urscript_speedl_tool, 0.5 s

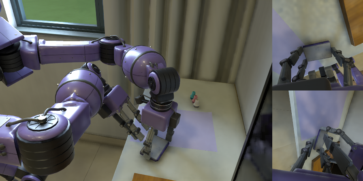R 7 557 599, 65 71 -28, 65 -71 -28, 30. L 63 581 565, -5 100 3, -51 0 -86, 95. Camera 608, 0 55 84, 100 0 0

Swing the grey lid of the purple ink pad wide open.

speedl(in_tool([-0.006, 0.040, 0.047, 0.01, -0.18, 0.17]), a=5) # right
rq_move(196) # right
speedl(in_tool([0.004, 0.000, -0.016, 0.00, -0.33, 0.01]), a=5) # left
rq_move(80) # left
